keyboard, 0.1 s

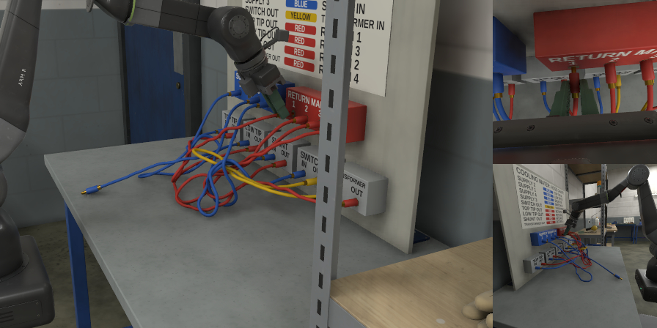R 79 285 1231, 48 85 22, 45 -2 -89, 13. Base. Camera 498, 0 31 95, 100 -1 0

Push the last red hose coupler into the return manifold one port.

> d1 x13
